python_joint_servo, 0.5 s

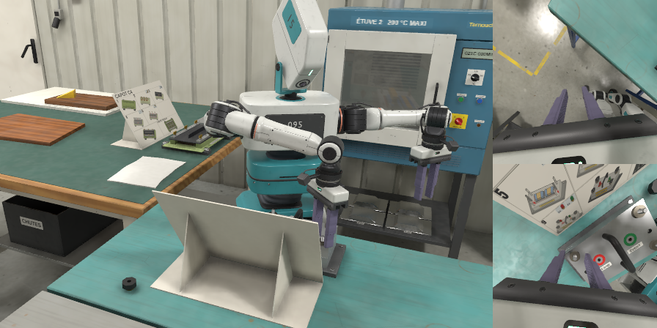R joints 109 6 -109 76 -67 79 -40, 486 9 1001, 0 0 -100, -96 -26 0, 49. L joints 104 92 -88 126 -81 103 -128, 310 399 1028, 0 0 -100, 28 -96 0, 36. Torso joints 387. Base. Camera 1473 -348 1622, -92 13 -37, 14 99 1
right.servo_j([1.907, 0.096, -1.898, 1.330, -1.173, 1.383, -0.696])
right.gripper.move(0.049)
left.servo_j([1.816, 1.602, -1.535, 2.203, -1.413, 1.800, -2.237])
left.gripper.move(0.036)
torso.move(0.387)
base.move(0.000, 0.000, 0.000)

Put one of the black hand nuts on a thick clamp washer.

right.servo_j([2.024, 0.229, -1.834, 1.460, -1.120, 1.480, -0.697])
left.servo_j([1.817, 1.601, -1.534, 2.204, -1.413, 1.801, -2.236])
